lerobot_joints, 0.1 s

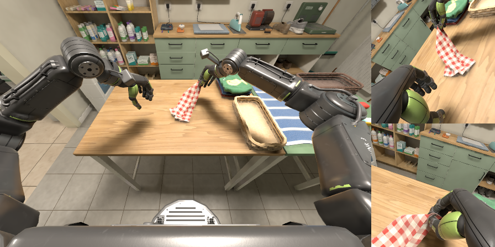R joints 85 31 -79 80 64 -54 62, 654 -76 127, 8 41 -91, 100 -3 8, 0, tips 15 52 119, 21 59 126, 4 54 125, -12 51 122, -27 53 109. L joints 77 51 -56 116 73 -83 31, 472 161 167, 1 0 -100, -87 50 -1, 42, tips 15 -19 124, 21 -75 125, 4 -75 125, -12 -76 122, -28 -78 109. Torso joints 316. Base. Head 0 50. Camera 100 0 480, 64 0 -77, 0 -100 0
{"right_j1.pos": 85.2, "right_j2.pos": 31.4, "right_j3.pos": -78.9, "right_j4.pos": 79.7, "right_j5.pos": 64.0, "right_j6.pos": -54.4, "right_j7.pos": 62.1, "right_grip.pos": 0, "right_thumb_x.pos": 15.2, "right_thumb_y.pos": 52.1, "right_thumb_z.pos": 119.4, "right_index_x.pos": 20.7, "right_index_y.pos": 59.0, "right_index_z.pos": 125.9, "right_middle_x.pos": 3.7, "right_middle_y.pos": 54.4, "right_middle_z.pos": 124.6, "right_ring_x.pos": -12.3, "right_ring_y.pos": 50.5, "right_ring_z.pos": 121.8, "right_little_x.pos": -27.4, "right_little_y.pos": 53.3, "right_little_z.pos": 109.0, "left_j1.pos": 77.1, "left_j2.pos": 50.7, "left_j3.pos": -55.8, "left_j4.pos": 116.4, "left_j5.pos": 72.9, "left_j6.pos": -83.3, "left_j7.pos": 30.7, "left_grip.pos": 43, "left_thumb_x.pos": 15.1, "left_thumb_y.pos": -18.7, "left_thumb_z.pos": 124.4, "left_index_x.pos": 20.7, "left_index_y.pos": -75.3, "left_index_z.pos": 125.4, "left_middle_x.pos": 3.9, "left_middle_y.pos": -75.4, "left_middle_z.pos": 125.2, "left_ring_x.pos": -12.5, "left_ring_y.pos": -76.0, "left_ring_z.pos": 121.8, "left_little_x.pos": -27.9, "left_little_y.pos": -77.6, "left_little_z.pos": 109.3, "t1.pos": 315.6, "forward.pos": 0.0, "left.pos": 0.0, "turn_left.pos": 0.0, "pan.pos": -0.1, "tilt.pos": 50.0}

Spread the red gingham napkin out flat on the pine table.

{"right_j1.pos": 83.6, "right_j2.pos": 31.3, "right_j3.pos": -78.2, "right_j4.pos": 74.8, "right_j5.pos": 68.0, "right_j6.pos": -51.4, "right_j7.pos": 53.8, "right_grip.pos": 0, "right_thumb_x.pos": 19.1, "right_thumb_y.pos": 71.7, "right_thumb_z.pos": 108.4, "right_index_x.pos": 19.7, "right_index_y.pos": 38.1, "right_index_z.pos": 117.0, "right_middle_x.pos": 4.6, "right_middle_y.pos": 47.6, "right_middle_z.pos": 121.1, "right_ring_x.pos": -12.3, "right_ring_y.pos": 50.5, "right_ring_z.pos": 121.8, "right_little_x.pos": -27.3, "right_little_y.pos": 53.3, "right_little_z.pos": 109.0, "left_j1.pos": 77.3, "left_j2.pos": 48.4, "left_j3.pos": -56.7, "left_j4.pos": 116.1, "left_j5.pos": 71.3, "left_j6.pos": -83.6, "left_j7.pos": 32.5, "left_grip.pos": 43, "left_thumb_x.pos": 15.3, "left_thumb_y.pos": -18.5, "left_thumb_z.pos": 124.4, "left_index_x.pos": 21.1, "left_index_y.pos": -75.5, "left_index_z.pos": 125.4, "left_middle_x.pos": 3.9, "left_middle_y.pos": -75.5, "left_middle_z.pos": 125.1, "left_ring_x.pos": -12.5, "left_ring_y.pos": -76.0, "left_ring_z.pos": 121.8, "left_little_x.pos": -27.9, "left_little_y.pos": -77.8, "left_little_z.pos": 109.3, "t1.pos": 315.6, "forward.pos": -0.1, "left.pos": 0.2, "turn_left.pos": 0.0, "pan.pos": -0.1, "tilt.pos": 50.0}
